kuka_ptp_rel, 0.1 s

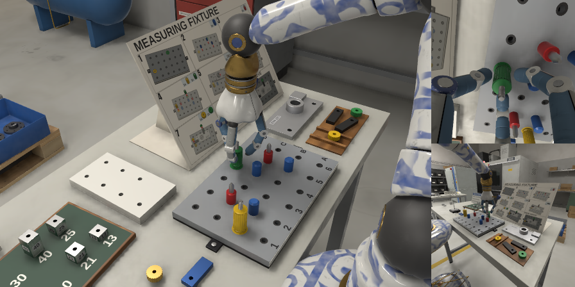R joints 81 40 77 114 -43 63 -149, 429 -157 64, 1 1 -100, -96 29 0, 33, tips 0 -25 147, 21 12 147, -22 12 147. Torso joints 471. Base. Camera 85 442 593, 45 -67 -60, -83 -55 -1

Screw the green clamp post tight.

PTP_REL {A1 -0.39, A2 0.15, A3 -0.39, A4 -0.46, A5 0.37, A6 0.41, A7 0.45}
GRIP(25.7)
SET_thumb({thumb_x 0.0, thumb_y 5.0, thumb_z 0.0})
SET_index({index_x -4.0, index_y -2.0, index_z 0.0})
SET_middle({middle_x 4.2, middle_y -2.0, middle_z 0.7})
